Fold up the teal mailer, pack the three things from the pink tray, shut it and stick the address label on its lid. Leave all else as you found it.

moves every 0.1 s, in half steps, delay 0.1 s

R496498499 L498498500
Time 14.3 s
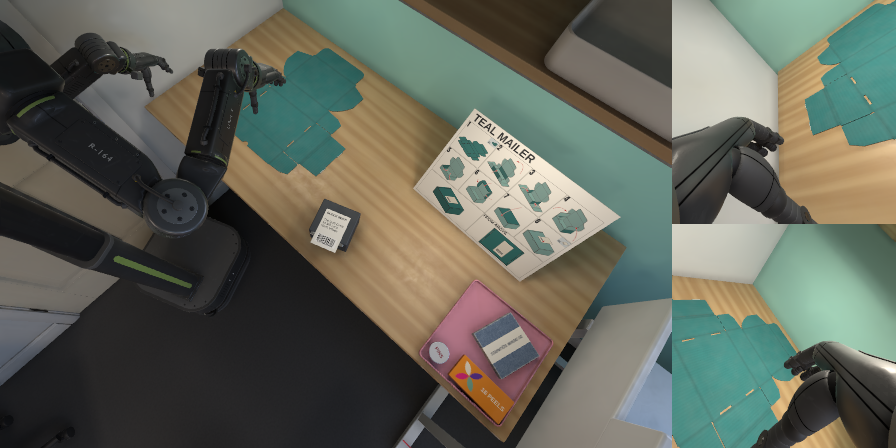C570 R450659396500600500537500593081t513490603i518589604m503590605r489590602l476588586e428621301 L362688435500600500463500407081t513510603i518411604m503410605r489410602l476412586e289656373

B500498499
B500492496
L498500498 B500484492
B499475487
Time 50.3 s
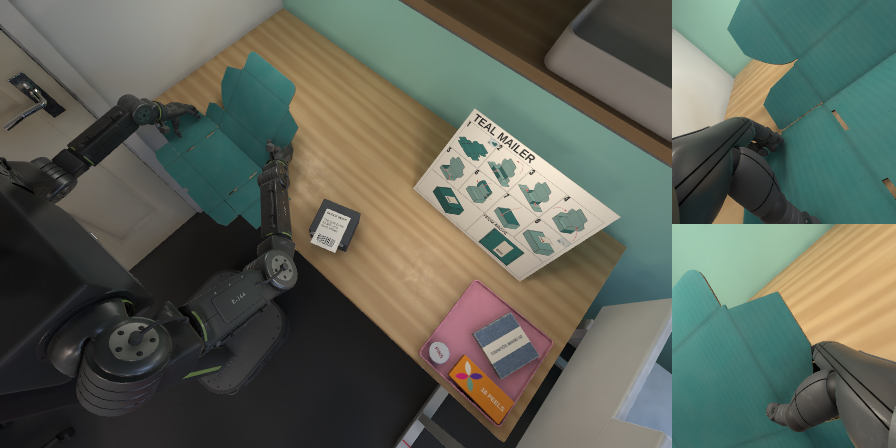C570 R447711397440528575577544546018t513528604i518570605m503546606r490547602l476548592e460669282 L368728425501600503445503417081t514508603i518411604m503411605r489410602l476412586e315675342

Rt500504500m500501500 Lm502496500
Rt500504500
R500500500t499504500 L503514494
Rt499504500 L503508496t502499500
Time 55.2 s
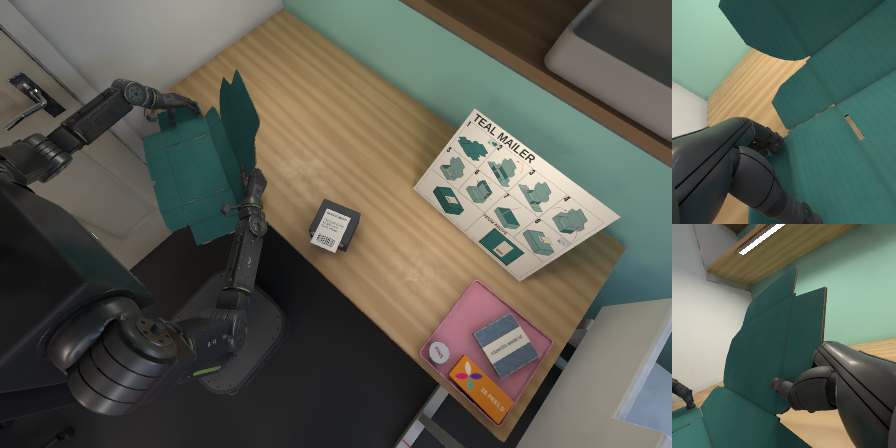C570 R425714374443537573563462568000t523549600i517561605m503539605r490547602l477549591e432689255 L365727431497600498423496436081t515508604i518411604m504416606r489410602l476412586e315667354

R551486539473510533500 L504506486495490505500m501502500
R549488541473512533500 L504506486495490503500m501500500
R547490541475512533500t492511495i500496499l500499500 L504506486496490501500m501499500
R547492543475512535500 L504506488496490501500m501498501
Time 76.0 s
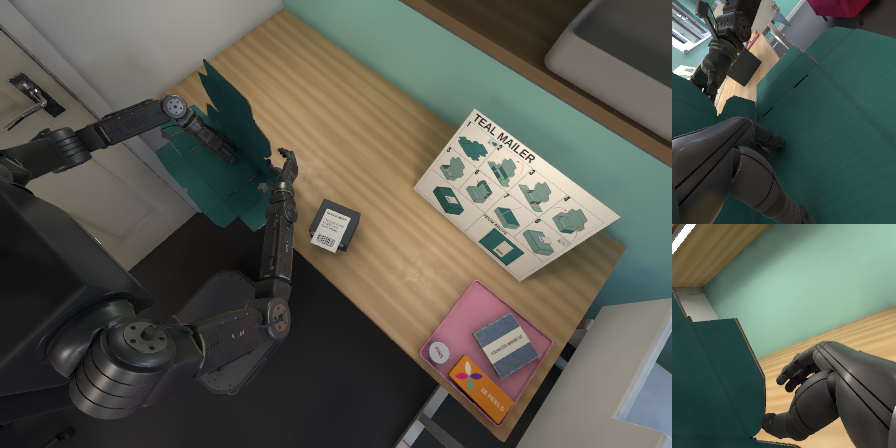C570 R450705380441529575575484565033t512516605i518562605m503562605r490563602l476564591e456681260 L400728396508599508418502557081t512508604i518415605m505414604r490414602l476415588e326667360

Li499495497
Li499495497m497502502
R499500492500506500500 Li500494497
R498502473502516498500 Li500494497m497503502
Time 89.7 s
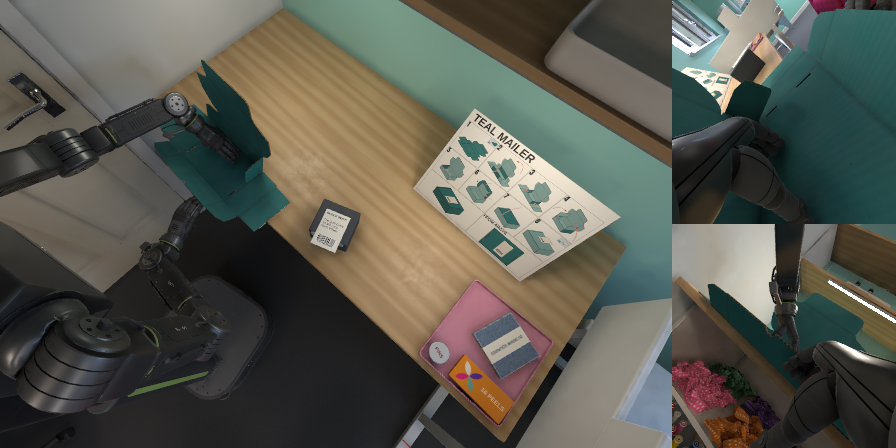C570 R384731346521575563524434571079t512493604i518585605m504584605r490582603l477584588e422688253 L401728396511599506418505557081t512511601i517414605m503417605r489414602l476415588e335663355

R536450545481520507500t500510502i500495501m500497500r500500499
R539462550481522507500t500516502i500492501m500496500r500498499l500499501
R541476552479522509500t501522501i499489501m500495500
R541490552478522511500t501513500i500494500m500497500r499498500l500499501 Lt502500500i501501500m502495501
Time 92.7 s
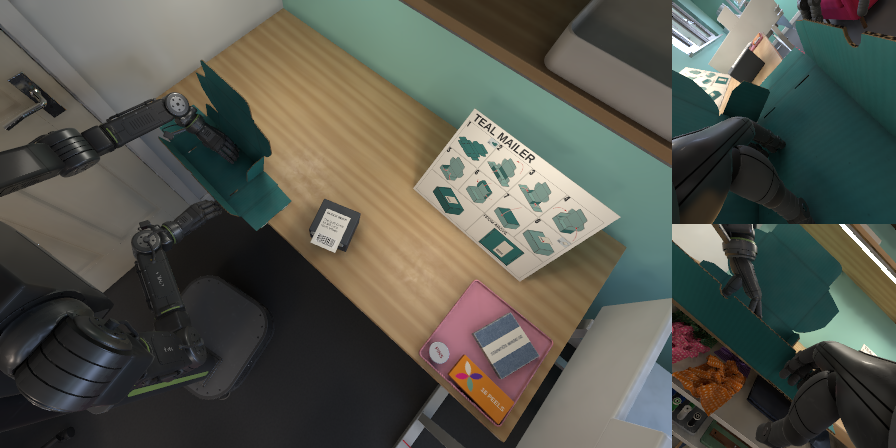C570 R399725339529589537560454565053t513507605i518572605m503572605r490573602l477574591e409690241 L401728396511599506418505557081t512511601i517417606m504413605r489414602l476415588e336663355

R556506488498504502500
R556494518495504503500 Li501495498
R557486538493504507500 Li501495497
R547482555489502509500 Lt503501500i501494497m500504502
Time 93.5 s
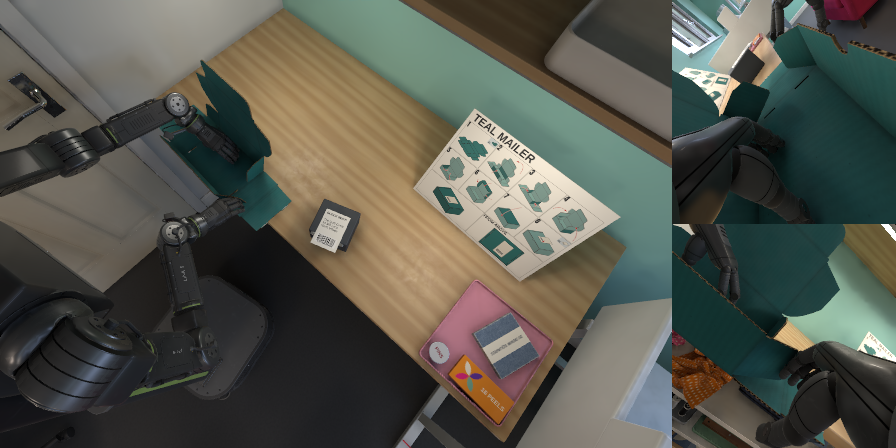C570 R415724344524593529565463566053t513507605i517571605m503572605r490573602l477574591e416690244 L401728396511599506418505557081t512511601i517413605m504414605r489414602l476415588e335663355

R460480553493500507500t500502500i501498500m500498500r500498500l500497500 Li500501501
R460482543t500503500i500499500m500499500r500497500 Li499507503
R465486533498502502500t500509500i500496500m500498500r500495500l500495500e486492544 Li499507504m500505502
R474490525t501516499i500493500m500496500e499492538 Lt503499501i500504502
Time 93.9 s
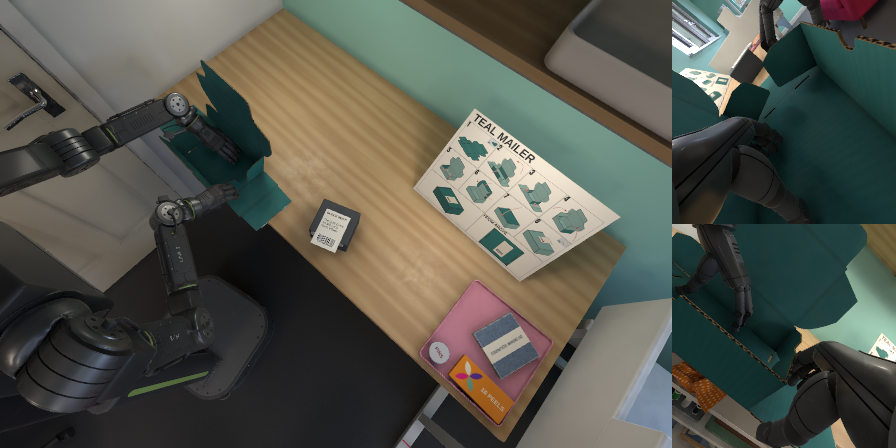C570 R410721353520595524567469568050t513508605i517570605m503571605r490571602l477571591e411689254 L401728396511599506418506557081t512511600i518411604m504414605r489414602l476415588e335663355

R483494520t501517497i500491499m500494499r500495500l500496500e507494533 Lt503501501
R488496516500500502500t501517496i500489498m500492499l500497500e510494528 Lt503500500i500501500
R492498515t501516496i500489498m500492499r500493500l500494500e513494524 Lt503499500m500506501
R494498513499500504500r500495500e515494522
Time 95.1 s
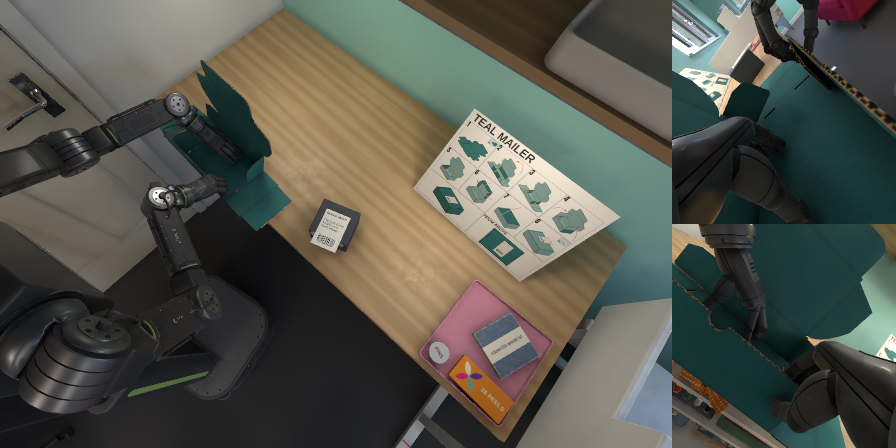C570 R404719359516596521569474568006t512533601i517550603m503553603r490552602l477554591e415686266 L401728396511599506418505557081t512512601i517416606m503414605r489414602l476415588e336663355

R500484514500496500500t500501500i500499500m500499500r500501500 Li501495496
R502468514500492500500t500501499i500499499m500500499r500502500l500503500 Li500498499
R505454509502490498500t500504499i499498499m500499499r500499500l500501500 Li500502502
R509450491507490493500t501504499i500499499m500501500r500501500l500501500e503506478 Li500504503
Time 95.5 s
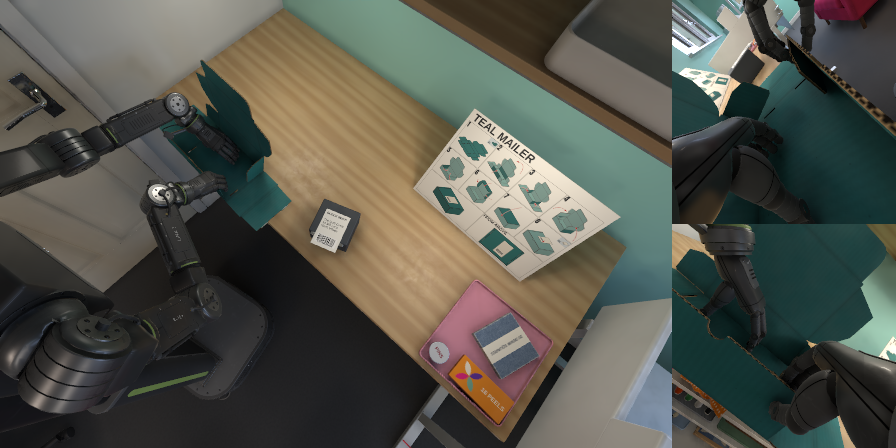C570 R404717361516597521568474569010t512529603i517551604m503553603r490553602l477555591e415686267 L401728396511599506418505557081t512512601i518411602m503414605r489414602l476415588e335663355

R514456470512490486500t501503498i500501499m500502500r500502500l500501500e497514449 Li500504502
R523478435517492480500t501495500i500508501m500508501r500509500l500508500e488524401
R528500401522494475500t500495501i500503501m500502501r500504500l500504500e481524362 Lm500507502
R524520388522498473500t500488502i500509502m500507501r500508500l500508500e488516355
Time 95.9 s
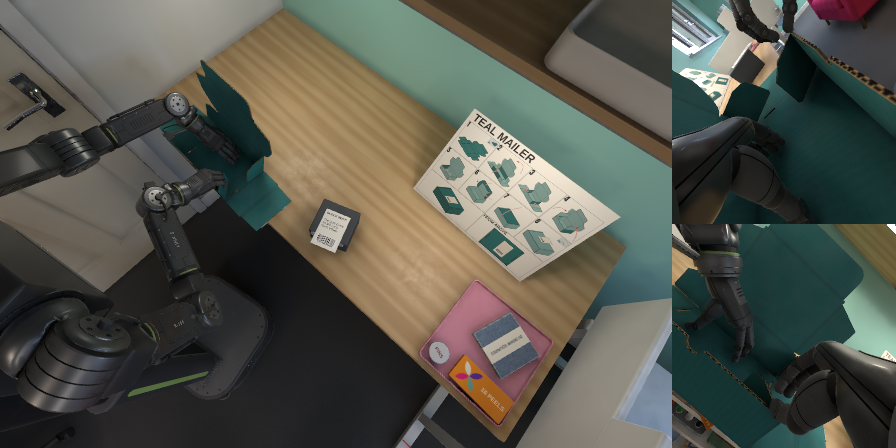C570 R406709357520594527562466571011t513531602i517552603m503555603r490556602l476557592e415688260 L401728396511599506418506557081t512511601i518414605m504414605r489414602l476415588e335663355

R515532393522500475500t500493502i501504501m500502501r500502500l500502500
R505548406521502479500t500488502i501510501m500508501r500507500l501507500
R497560417519502482500t500496501i500502501m500501501r500501500l500501500 Li500501501m500507502
R496568431518502484500t500492500i500507500m500506500r500506500l500505500
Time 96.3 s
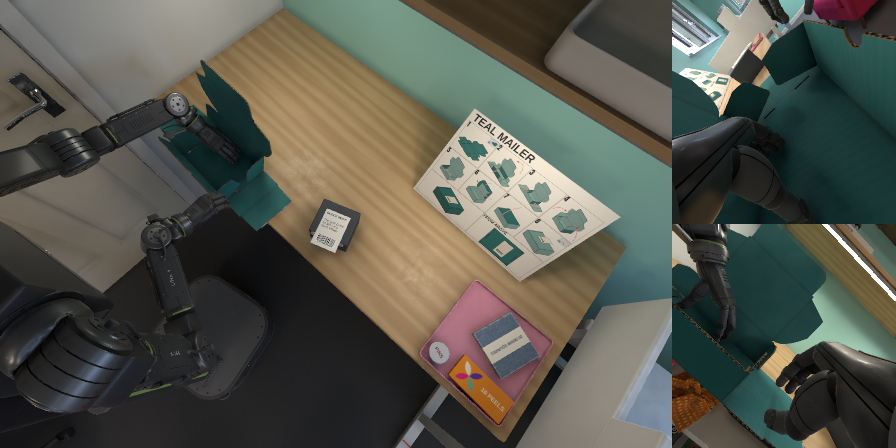C570 R410713340532586539555450566029t512520604i518560605m503561605r490562602l477564592e415690239 L401728396511599506418506557081t512511601i518414605m503414605r489414602l476415588e336662355

R496572445516502486500t500498500i500501500m500501500r499500500l501500500
R500574460514500488500t500493500i500506500m500506500r500506500l500506500 Li499502500m500508501
R502578472512500489500t500498500i500501500m500501500r500501500l500503500
R503580480509500491500t500493500i500506500m500506500r500506500l500506500
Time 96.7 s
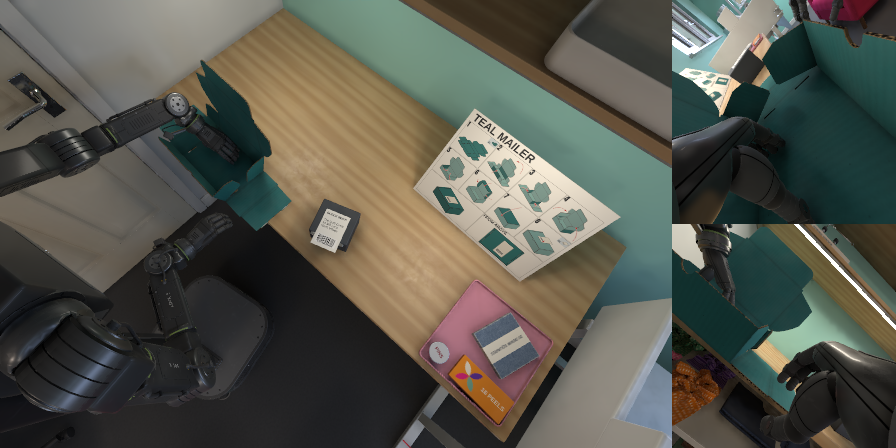C570 R409724330540579547551439560039t512514604i518565605m503565605r489566602l477567592e416689231 L401728396511599506418506557081t512511601i518415606m503414605r489414602l476415588e336662355

R502580486509500493500t500499500i500501500m500501500r500501500l500503500
R501568492507500495500t500494500i500507500m500507500r500506500l500505500
R501552494505500497500t500490500i500510500m500510500r500510500l500507498 Li500500501
R501532496i500510500m500510500r500510500l500507498 Li501500501
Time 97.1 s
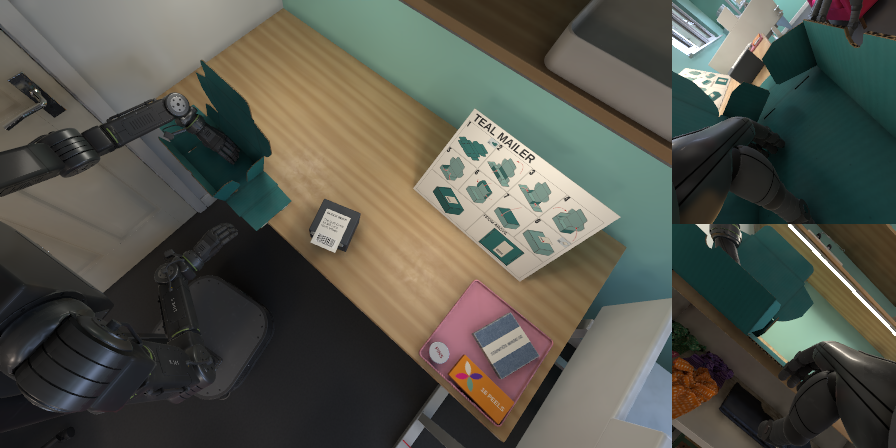C570 R410737328543574551548433556048t512509605i518570606m503569605r489570602l477574592e415689233 L401728396511599506418505557081t512512601i517415605m503415605r489414602l476415588e336662355

R498516498500500498500l500505498
hold
R500502500i500501500 Li501499500
hold
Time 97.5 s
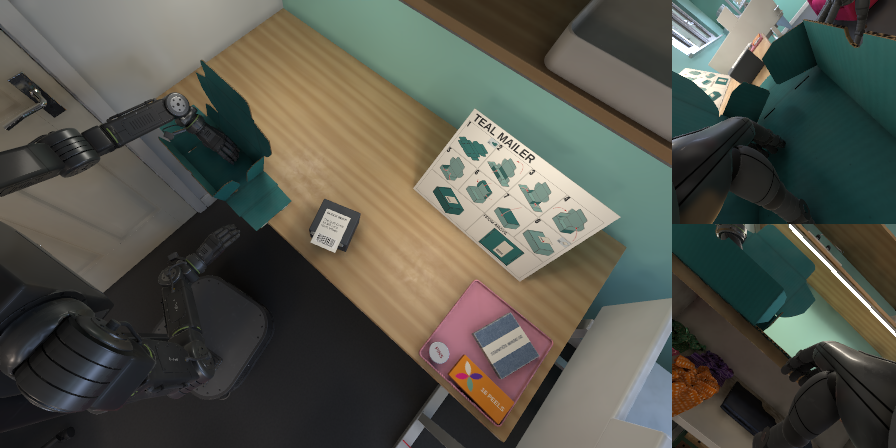C570 R410741327544573552547432556067t512500605i518579606m503579605r489580602l477580590e414689235 L401728396511599506418505557081t512512601i518416606m503415605r489414602l476415588e336662355

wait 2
Lm500508502
hold
Li500499499
hold
Li500500499
hold
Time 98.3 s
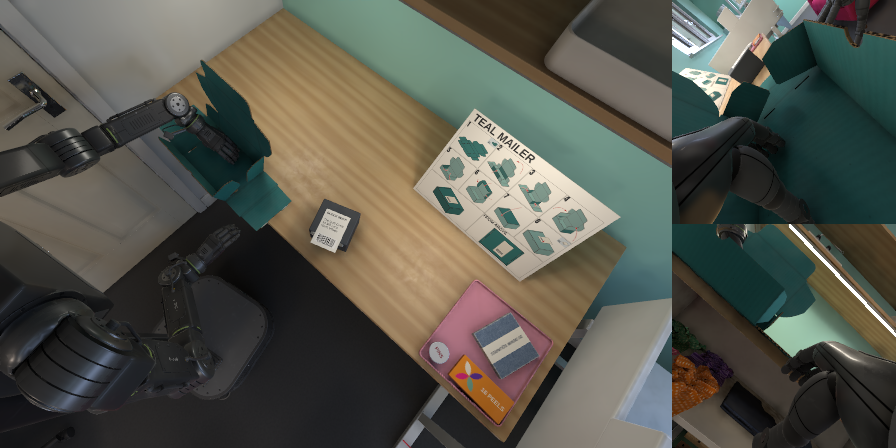C570 R410741327544573552547432556068t512499604i518580606m503579605r489580602l477580590e414689235 L401728396511599506418506557081t512512601i518414605m503414605r489414602l476415588e336662355

hold
R516514514502500498500 Li500500501
R532526531505500497500
R548524547505500497500
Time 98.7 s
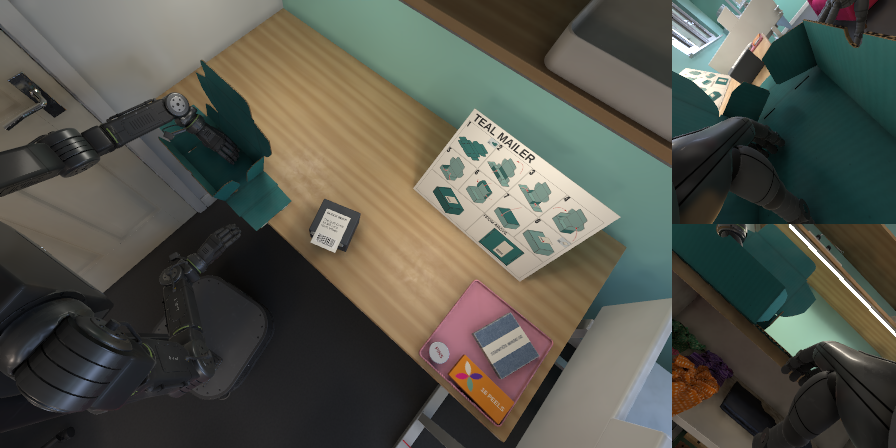C570 R411742328545573552547431555068t512499604i518580606m503579605r489580602l477580590e414689235 L401728396511599506418505557081t512512601i518414605m503414605r489414602l476415588e336662355

R553510552503500496500 Li500501500
R547482537497494495500
R537456513493488491500 Li500501500
R529442496488478486500
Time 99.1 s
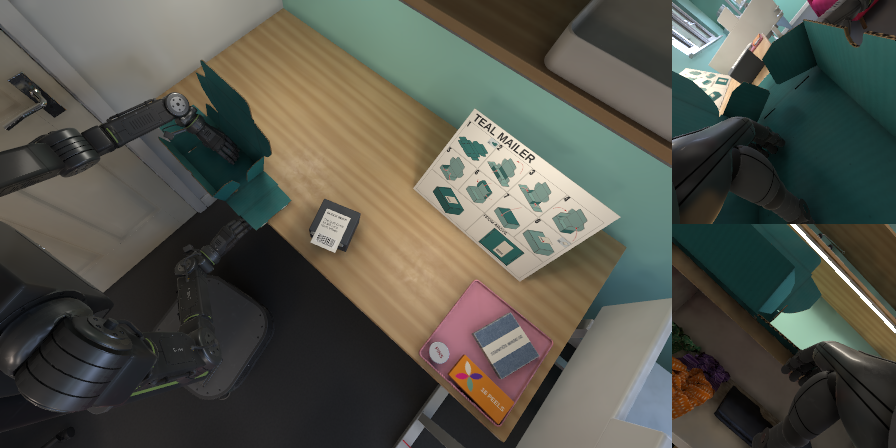C570 R419743335546571553544430555068t512499604i518580606m503579605r489580602l477580590e417689242 L401728396511599506418506557081t512512601i518414605m503414605r489414602l476415588e336662355

R524440487486470482500m500502500e574484448
R518442488485464480500e579480453
R512446489485462480500m500503500 Lm501509501
R509446495483462477500
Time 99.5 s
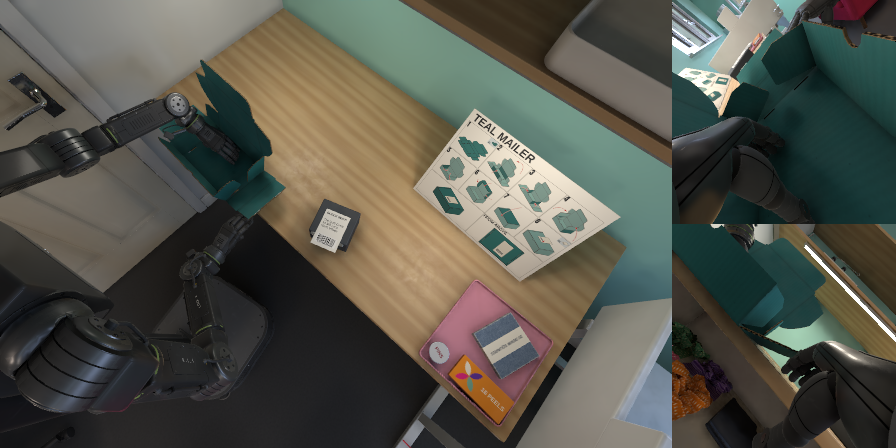C570 R423733334544571555527431567068t512499604i518580606m503578606r489580602l477580590e428687234 L401728396511599506418505557081t512512601i518414605m503415605r489414602l476415588e336663355

R506446499483462477500m500503499 Lm502509501
R504444503481464475500m500503499
R501442504481464475500m500503499
R494438513482464473500 Li500501501
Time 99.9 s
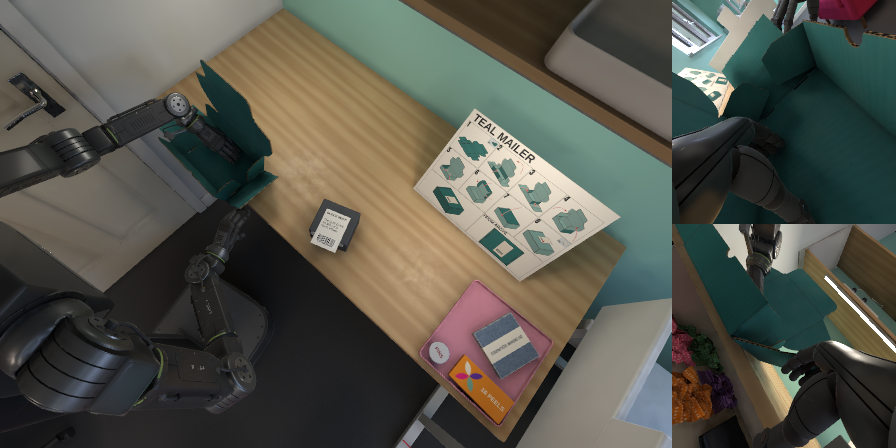C570 R424725334542571557503437577068t512499604i518580606m504580605r489580602l477580590e439683229 L401728396511599506418505557081t513512601i518415605m503415605r489414602l476415588e336663355

R487434522482464473500 Lm501508502
R481430536484466473500e556476536
R478428545483466475500
R478432557483468475500
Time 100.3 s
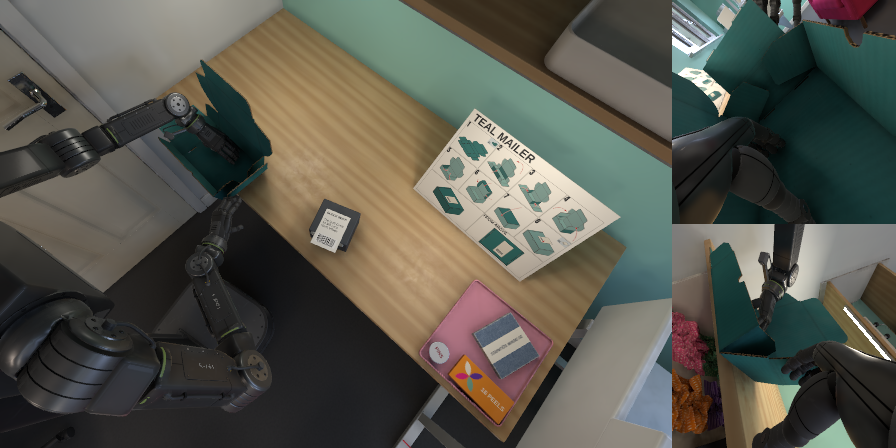C570 R422714338541571557479446582069t512499604i518580606m504581605r489580602l477580590e448679230 L401728396511599506418505557081t513512601i518415606m503415605r489414602l476415588e336663355

R481440566483472477500t500499500i500501500m500502500r500501500l500502499 Lm502508502
R480458572485480480500
R480478574488488484500m500501500
R484502572491498491500m500499500
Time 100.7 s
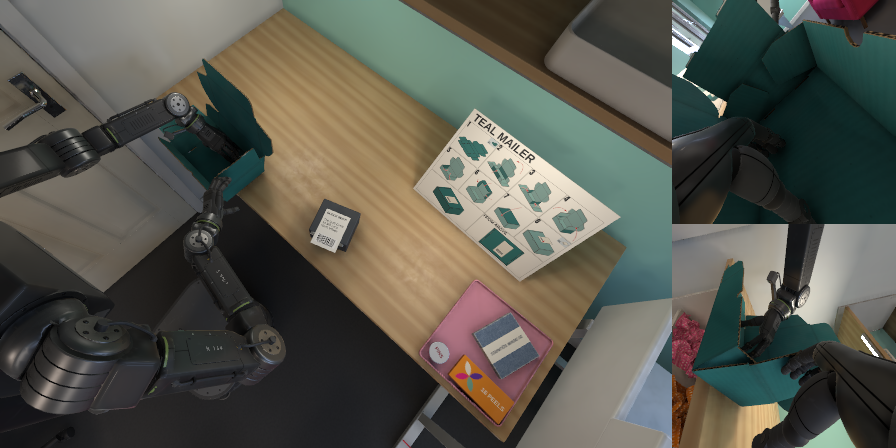C570 R419705348542571557461458582070t512498604i518579606m503583605r489581602l477580590e455676243 L401728396511599506418506557081t513512601i518415606m503415605r489414602l476415588e335663355

R491518565495502495500i500502499
R496520546498504498500
Ri501504499
Ri502506499m500499500 Li500501499
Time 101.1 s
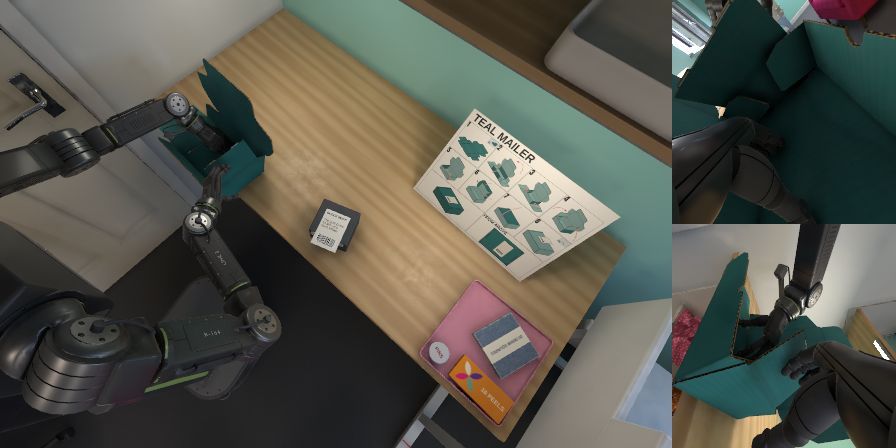C570 R418707358545571555460461583069t512498604i516577605m503582605r489581602l477580590e452677253 L401728396511599506418506557081t513512601i518415606m503415605r489414602l476415588e335663355

hold
Ri502506499 Lm501508501
Ri502506499 Li499501500
Li500500501
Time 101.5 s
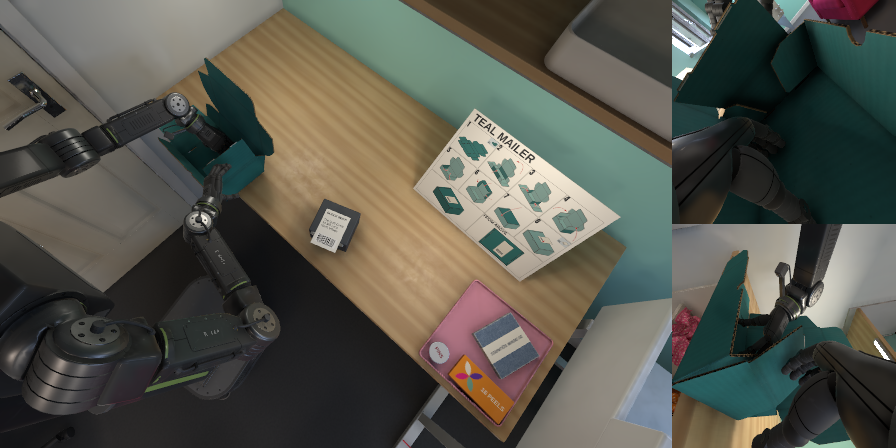C570 R418707358545571555460461583069t512498604i517579605m504581605r489581602l477580590e451677254 L401728396511599506418506557081t513512601i518416605m503415605r489414602l476415588e335663355

Ri501506499
Li500499500
R497502504t501502500i501502500m500498500r500498500l500499500 Li500499500
R506514515498504498500t501505501i500497501
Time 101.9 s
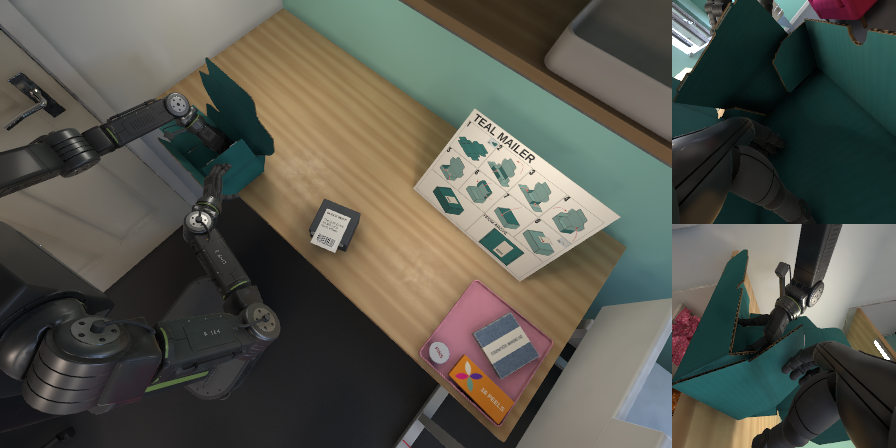C570 R418707358545571555460461583070t512498604i518580605m504581605r489581602l477580590e451677254 L401728396511599506418505557081t513512601i517416605m503415605r489414602l476415588e335663355

R514526528496508497500t501513501i500492501m500496501r500496500l500498501
R519534535493506495500t501526499i500485500m500493500
R520534531491500493500t501531496i501484499m500491500r500495500l499499501e500492532
R520528519491498493500t502531491i501483497m500488498 Li501499500
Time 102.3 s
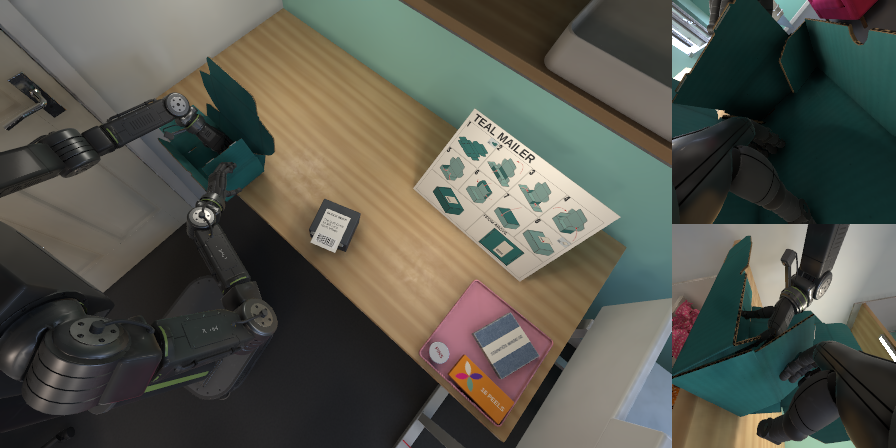C570 R421711362548571552462463585043t513516605i516567606m504575605r489577602l477577591e449678257 L401728396511599506418505557081t513512601i517415606m503415605r489414602l476415588e335663355

R521522507491496495500t499489500i502506500m500495500r500493500l500494501 Lm502508502
R521514497t499475503i502517501m500503501r500499500l500499500
R517510492i502522501m500507501
R511506493i502519499m500505500l500501500 Li500499499
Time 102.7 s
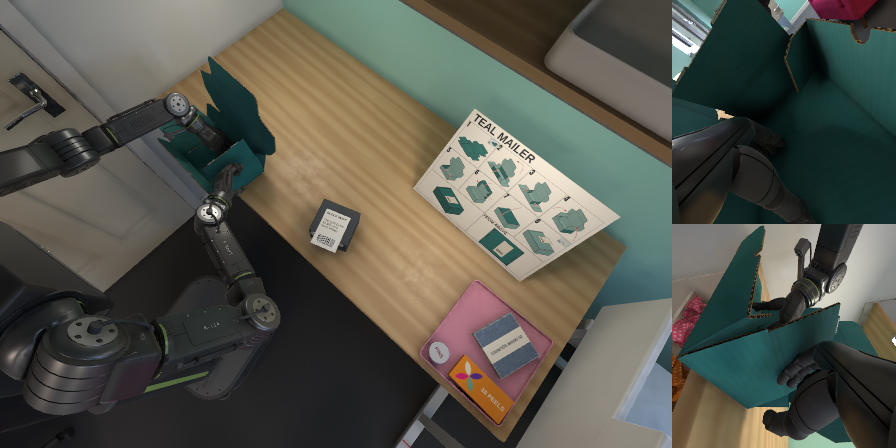C570 R424714363549572550459468585041t513514605i517565605m503570605r489572602l477573592e451676259 L401728396511599506418505557081t513512601i518415606m503415605r489414602l476415588e335663355

Ri502515499m500501500l500501500
Ri501511498
Ri501509499
Ri501507499
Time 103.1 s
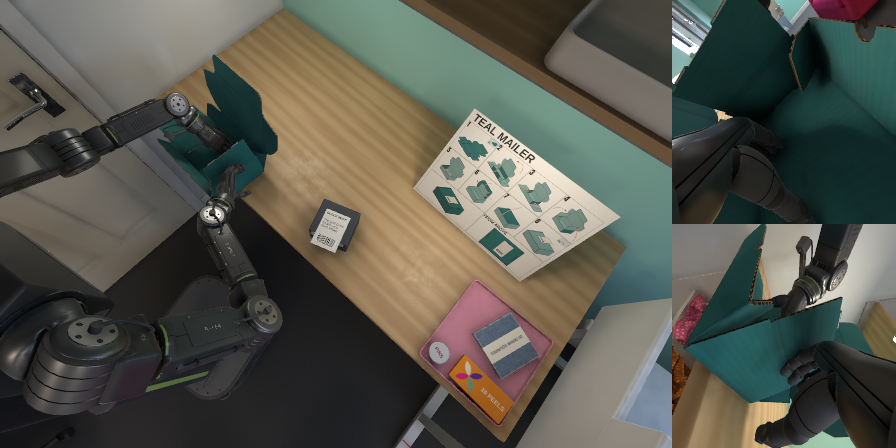C570 R425714362549572550459468586056t513506605i518576605m503573605r489574602l477575592e452676258 L401728396511599506418506557081t513512601i518416606m503415605r489414602l476415588e335663355

Li500497498
Ri500506499 Li500497498
R500496498502502502500t500497500i500508499m500503500r500503500l500502499 Li500496497m502507501
R507484491507502505500
R514466484509502507500t500495500i500511499m500505500r500505500l500504499 Li500496497
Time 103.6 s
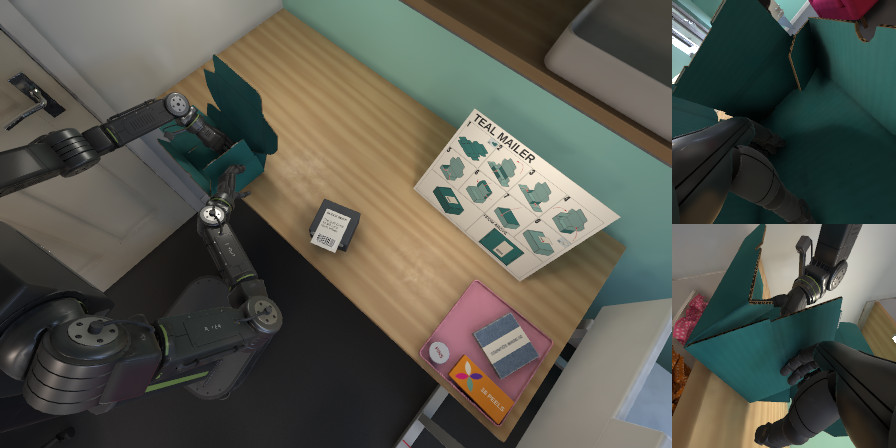C570 R426714362548572550460468586059t513504605i518577605m503574605r489575602l477576591e452676258 L401728396511599506418506557081t513512601i518414605m504415605r489414602l476415588e335663355

R517444480509502505500l501502500 Li500499499
R517432482t500495500i500508499m500505500r500505500l500503499 Li500502502
R512426486i500505499l500503499 Lm501508501
R501440496t500495500i500505499m500505500r500504500l499505498e525480508 Li500503502
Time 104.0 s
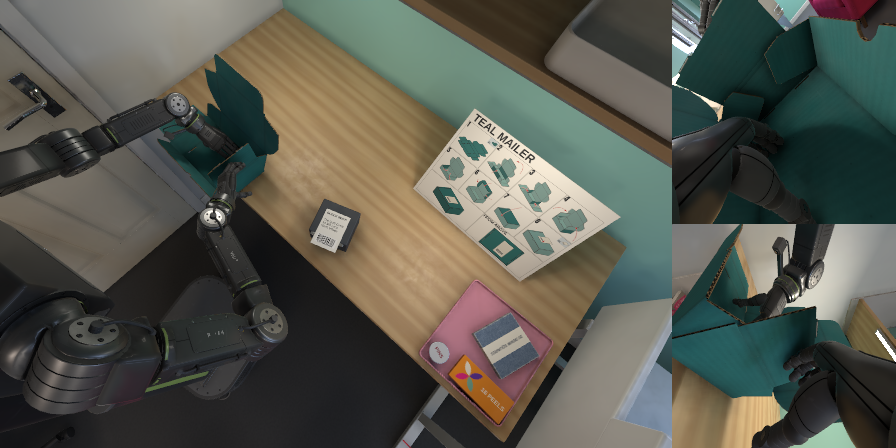C570 R428705359547571553461463584071t513499605i518587604m503579605r489580602l477578590e456674254 L401728396511599506418505557081t513512601i518413604m504415605r489414602l476415588e335663355

R482466516i500502499 Li500502501
R466498530t500496499i500503499m500505500r500504500l500504498
R461524537i500502500m500503500 Lm501507502
R463542531m500503500r500503500l500502499
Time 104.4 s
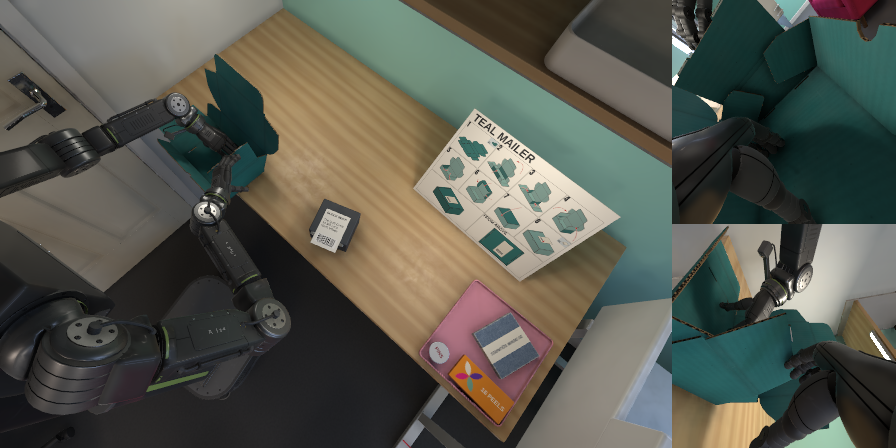C570 R426700362547571553462462584080t513495605i517589604m503584606r489584602l476584588e457673256 L401728396511599506418505557081t513512601i518414605m504415605r489414602l476415588e335663355

R470554524t500498500i501500500 Li500502500
R477550517i502498501
R488534511
Ri503499501
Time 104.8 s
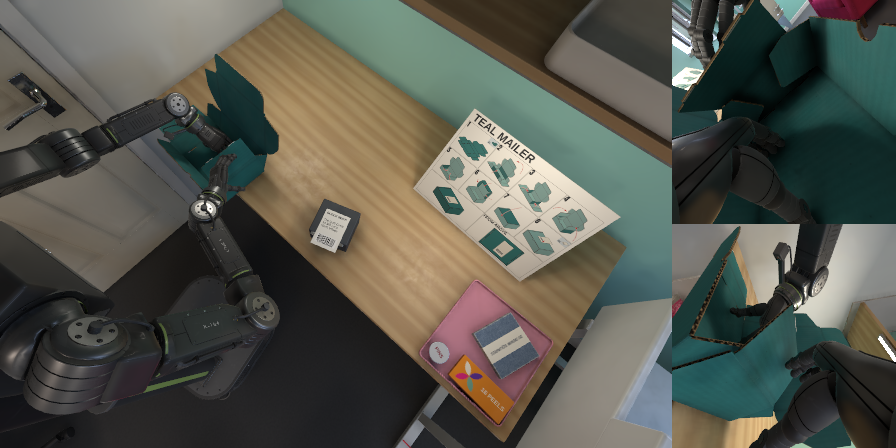C570 R421708366547571553462462584081t513492604i516589604m503586606r489586602l476585587e451676260 L401728396511599506418505557081t513512601i518415605m503415605r489414602l476415588e335663355

R498508502i503497501
Ri503495502 Li500501501
Ri503494502
Ri503494502
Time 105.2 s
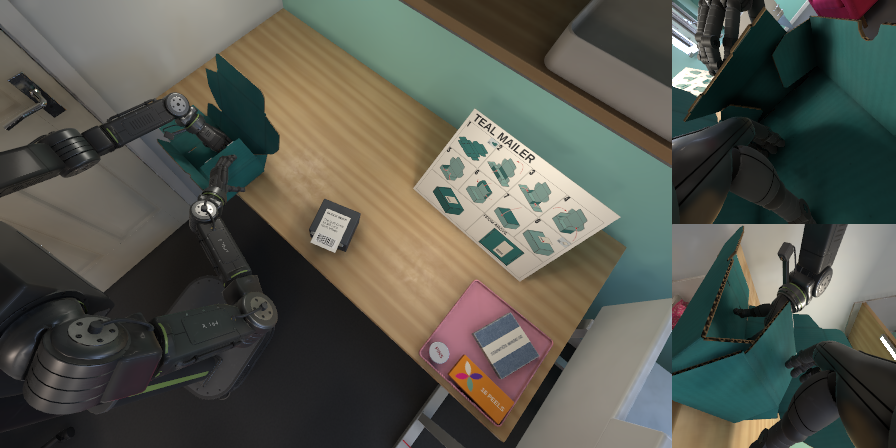C570 R421709366547571553462462584081t513492604i517590604m503586606r489586602l476585587e449677260 L401728396511599506418505557081t513512601i518415605m503415605r489414602l476415588e335663355

Ri503494502 Lm501508502
hold
Ri502495502 Li501500500
R500504500t500501501i502494502m500499500r500499500
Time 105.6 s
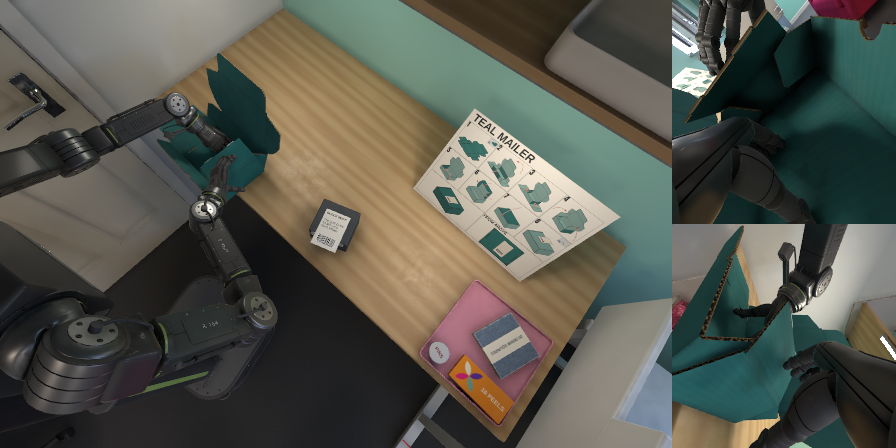C570 R421709366547571553462462584081t513492604i518587605m503586606r489586602l476585587e449677260 L401728396511599506418505557081t513512601i518415606m503415605r489414602l476415588e335663355

R502512498
R505514495t500503501i500499500m500500499l500499500
R509514491t500513503i500496501m500498500 Li500499499
R514514488t500523502i500491502m500495500r500499500l500499500 Li500499499
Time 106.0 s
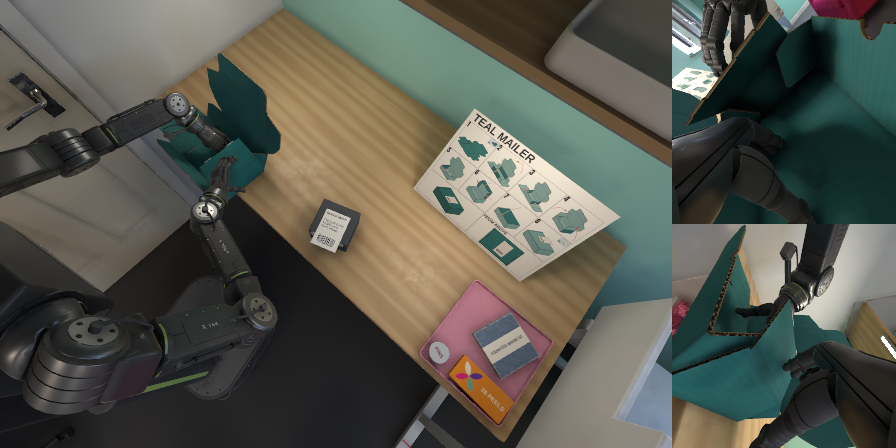C570 R421710365547571553462462584078t513494605i517585606m503585605r489585602l476584588e449677260 L401728396511599506418506557081t513512601i518416606m503415605r489414602l476415588e335663355

R518514484t501536500i501483503m500491501 Li500499499
R519514482t501522499i501490502m500494501 Li500498498
R518512484t501509498m500497500r500499500 Li500497498
R514508488t499483498i502499496m500493499r500487500l500493503 Li500497497
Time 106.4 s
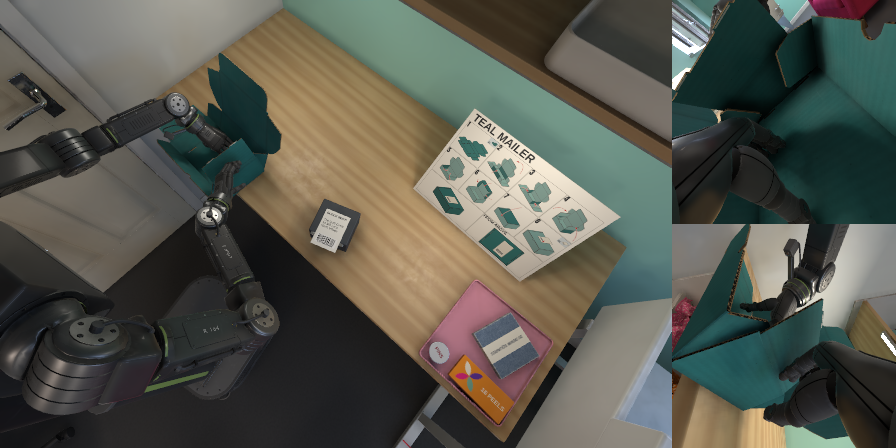C570 R424712363547571553462462584037t513526606i516573608m503578606r489585602l476584588e450677257 L401728396511599506418506557081t513512601i517416606m503415605r489414602l476415588e335663355

Rt499476499i502504495m500499499r500493500l500495503 Li501495497
R506506497t499474499i503509495m500506500r500501500l501500500 Li501495497
Rt500482499i503511497m500509500r500508500l500504498 Li500498499
Ri503513499m500507500 Li500502502
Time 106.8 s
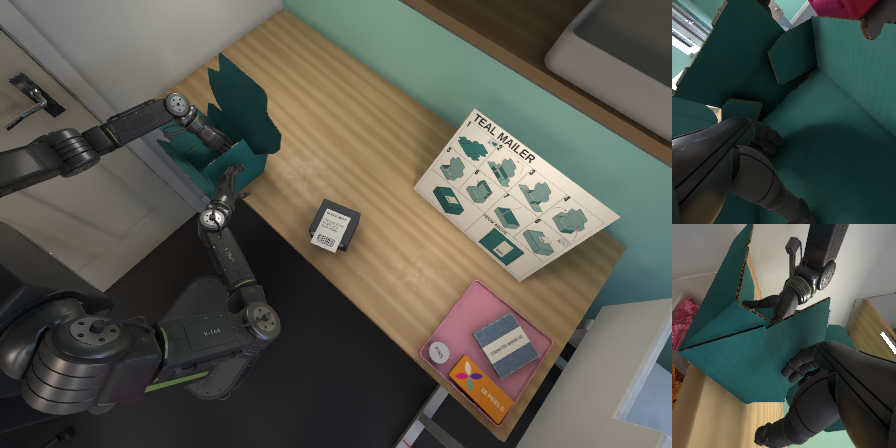C570 R426713361547571553462462584064t512501605i517577604m503579605r489580603l477581590e451677255 L401728396511599506418506557081t513512601i518411603m503415605r489414602l476415588e335663355

Ri502511499
Rt500499500 Li500503502
Ri502509499
hold
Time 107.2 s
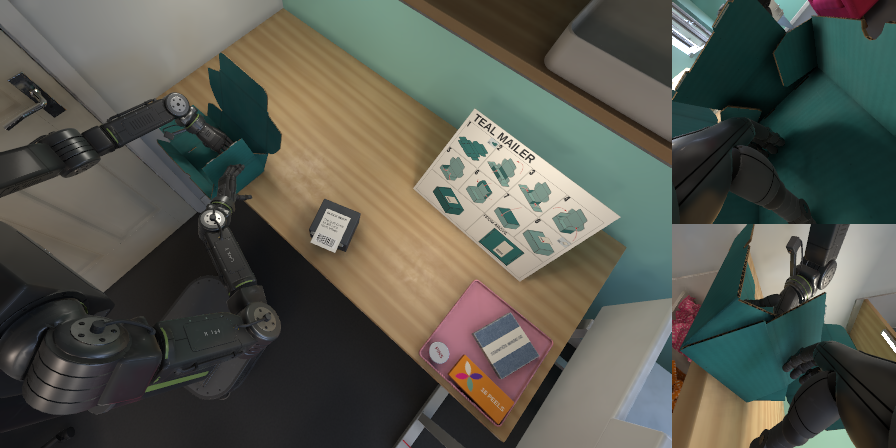C570 R426713361547571553462463584076t513495604i518583604m503583605r489584603l477581589e451677255 L401728396511599506418506557081t513512601i518413605m503415605r489414602l476415588e335663355

hold
hold
Ri501505499
Lm502507501
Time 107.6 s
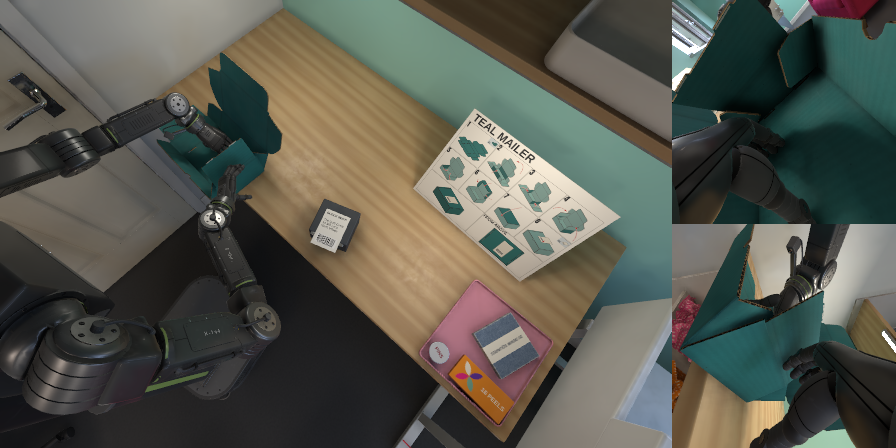C570 R426713361547571553462463584077t513495604i518585605m503583605r489584603l477581589e451677255 L401728396511599506418506557081t513512601i518414605m503415605r489414602l476415588e335663355

Ri501504499
Rt500501500i500502500m500499500l500502499
R499492496505504505500t500504501i499498501r500499500e501500494 Li500501499
R500484486510512514500t500512501i499493501m500497500r500498500l500501500
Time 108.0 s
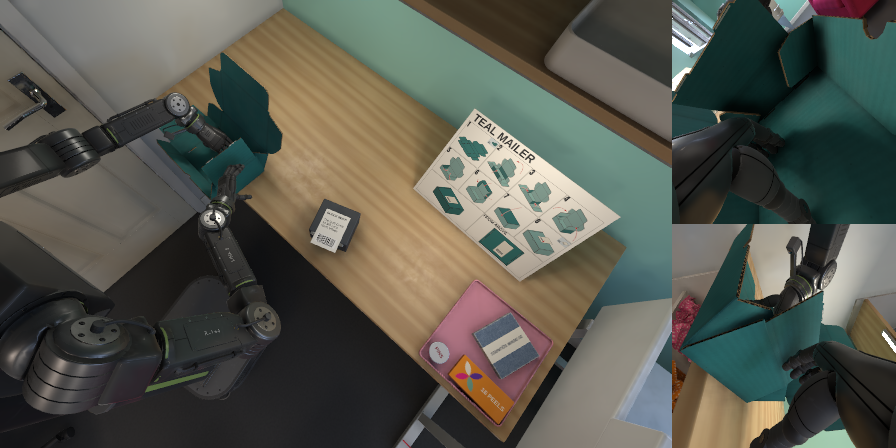C570 R426713361547571553462462584076t513496605i518585606m503583605r489584603l477581589e451677255 L401728396511599506418505557081t513512601i518414605m503415605r489414602l476415588e335663355

R499480478517520521500t501521501i499489501m500495500 Li499502499
R496482471521526525500t501529499i500486501m500492500
R492488471522528527500t500492499i501505499m500501500 Li500501501m501507502
R490494472522530529500t499486499i501507498m500501500r500497500l500498501 Li500499501
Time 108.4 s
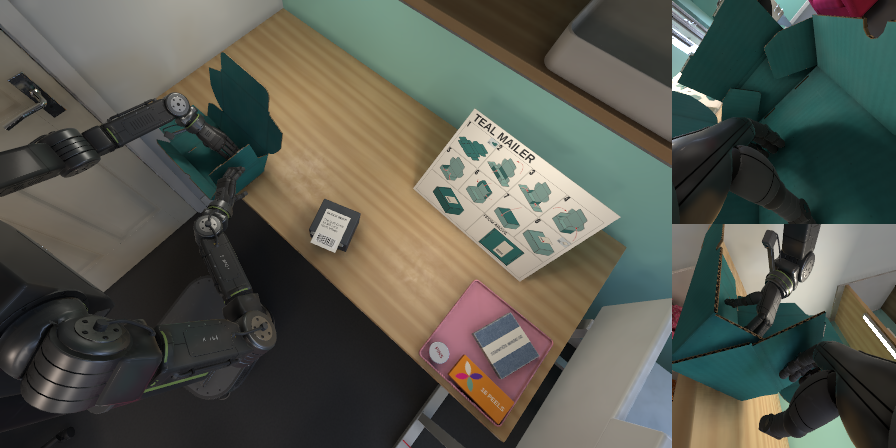C570 R425711358544571554476451584043t513519606i517571607m503577605r489582603l477582589e449679250 L401728396511599506418505557081t513512601i517416604m504415605r489414602l476415588e335663355

R487498476524532530500t499478499i501514497m500505500r500500499l500501500
R485500478524532528500t500490499i501509498e441526472
R485500478524532528500t500494499i500509498m500503500r500503500l500502499e443524476
R485500478524532528500i500505499e444520480 Li501500500
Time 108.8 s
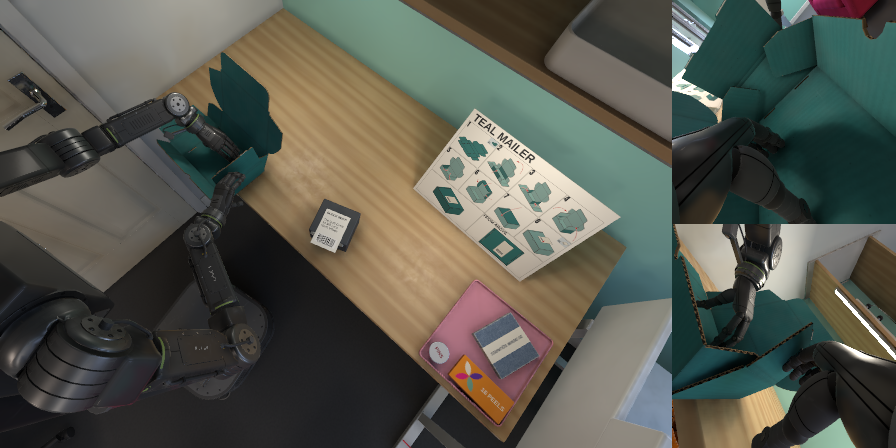C570 R423710354542571556500438578073t512498605i518584605m503581605r489582602l477581589e440684244 L401728396511599506418505557081t513512601i517415605m503414605r489414602l476415588e335663355

R485502480522532527500
R486502484520530527500t500501500i500499500m500499500r500499500l500501500
R486502486518528529500t500501500i500497501m500499500
R488502488516528530500t500502500i500495501l499500500
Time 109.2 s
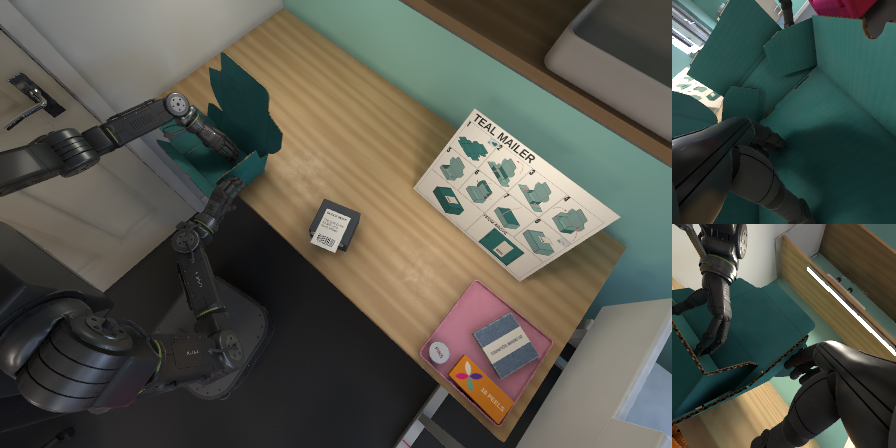C570 R421710350541571558524431568075t512497604i518587604m503582605r489583602l477582589e431687241 L401728396511599506418505557081t513512601i518415605m504414605r489414602l476415588e335663355

R489502488516528532500t500504501i500494502r500499500
R491502491517528535500t500509501i500492501m500498500r500498500l500499501
R491502491522526533500t501515501i500490501m500496500 Lm501508501
R491504491524526534500t501521500i500488501m500494500r500497500l501498501
